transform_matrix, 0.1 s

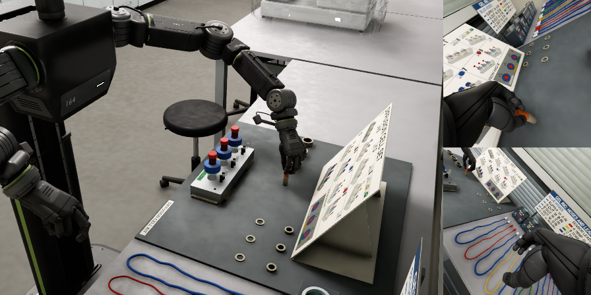R 362 -370 1026, 0 0 -100, 97 26 0, 42, tips 13 12 105, 20 66 105, 5 67 105, -8 33 55, -18 33 50. L 619 233 865, 0 0 -100, -70 71 0, 7, tips 13 -29 104, 20 -47 106, 5 -49 105, -8 -34 54, -18 -33 49. Base. Camera 858 -802 1602, -33 77 -54, 91 41 3
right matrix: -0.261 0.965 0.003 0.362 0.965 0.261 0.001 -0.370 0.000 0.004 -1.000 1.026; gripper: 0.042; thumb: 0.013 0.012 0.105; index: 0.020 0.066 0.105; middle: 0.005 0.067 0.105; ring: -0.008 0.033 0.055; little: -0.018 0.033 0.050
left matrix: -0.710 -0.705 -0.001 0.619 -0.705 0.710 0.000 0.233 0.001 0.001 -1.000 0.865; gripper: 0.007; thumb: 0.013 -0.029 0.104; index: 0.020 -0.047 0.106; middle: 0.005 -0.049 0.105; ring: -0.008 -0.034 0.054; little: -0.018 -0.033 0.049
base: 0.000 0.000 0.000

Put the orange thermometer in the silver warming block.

right matrix: -0.261 0.965 0.004 0.362 0.965 0.261 0.001 -0.370 0.000 0.004 -1.000 1.026; thumb: 0.013 0.013 0.105; middle: 0.005 0.068 0.105; ring: -0.008 0.033 0.054; little: -0.017 0.033 0.050
left matrix: -0.710 -0.705 -0.001 0.620 -0.705 0.710 0.000 0.234 0.000 0.001 -1.000 0.872; gripper: 0.000; thumb: 0.015 -0.044 0.100; index: 0.019 -0.040 0.103; middle: 0.004 -0.042 0.102; ring: -0.008 -0.034 0.053; little: -0.017 -0.033 0.048
